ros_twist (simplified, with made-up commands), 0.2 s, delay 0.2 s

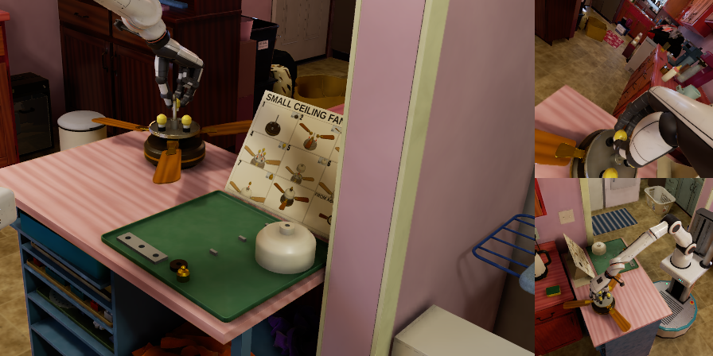R 774 -145 166, -3 0 -100, 94 -33 -3, 14, tips 21 48 176, 34 83 178, 9 84 178, -14 61 80, -31 60 72. Base. Camera -763 -1047 765, 84 33 -42, 39 -92 6

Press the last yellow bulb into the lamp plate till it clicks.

twist: {linear: {x: 0.001, y: -0.001, z: -0.043}, angular: {x: 0.00, y: 0.00, z: 0.00}}
gripper: {position: 0.000}
thumb: {thumb_x: 0.000, thumb_y: 0.000, thumb_z: 0.000}
index: {index_x: 0.000, index_y: 0.000, index_z: 0.000}
middle: {middle_x: 0.000, middle_y: 0.000, middle_z: 0.000}
ring: {ring_x: 0.000, ring_y: 0.000, ring_z: 0.000}
little: {little_x: 0.000, little_y: 0.000, little_z: 0.000}
cmd_vel: {linear: {x: 0.000, y: 0.000}, angular: {z: 0.00}}
